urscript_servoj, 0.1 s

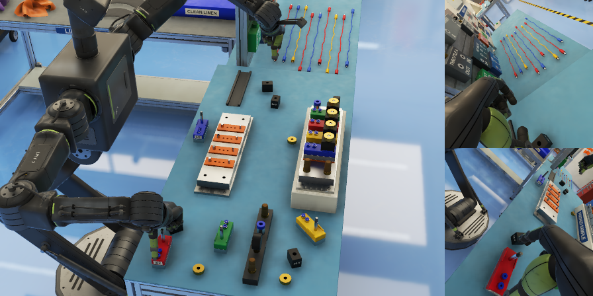R joints 91 89 -85 94 127 -93 -84, 339 -427 67, 0 0 -100, -4 100 0, 96, tips 15 -11 123, 24 102 126, 6 106 125, -10 40 66, -21 39 60. L joints 130 42 -134 89 87 -98 122, 508 387 131, 0 3 -100, -3 -100 -3, 24, tips 17 -20 106, 16 -74 107, 7 -44 74, -10 -40 66, -21 -39 60. Torso joints 332. Base. Camera 722 -1368 1122, -18 77 -62, 98 21 -3
servoj([1.5923, 1.5560, -1.4878, 1.6454, 2.2244, -1.6227, -1.4747]) # right
rq_move(0) # right
set_thumb([0.015, -0.011, 0.123]) # right
set_index([0.024, 0.102, 0.126]) # right
set_middle([0.006, 0.106, 0.125]) # right
set_ring([-0.010, 0.040, 0.066]) # right
set_little([-0.021, 0.039, 0.060]) # right
servoj([2.2661, 0.7322, -2.3325, 1.5590, 1.5122, -1.7185, 2.1340]) # left
rq_move(191) # left
set_thumb([0.017, -0.020, 0.106]) # left
set_index([0.016, -0.074, 0.107]) # left
set_middle([0.007, -0.044, 0.074]) # left
set_ring([-0.010, -0.040, 0.066]) # left
set_little([-0.021, -0.039, 0.060]) # left
set_torso([0.332])
set_base([0.000, 0.000, 0.0000])

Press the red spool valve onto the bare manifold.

servoj([1.5282, 1.5633, -1.5259, 1.6518, 2.2154, -1.5411, -1.5377]) # right
rq_move(33) # right
set_thumb([0.015, 0.002, 0.124]) # right
set_index([0.024, 0.093, 0.126]) # right
set_middle([0.006, 0.094, 0.125]) # right
set_little([-0.021, 0.039, 0.059]) # right
set_little([-0.021, -0.039, 0.059]) # left
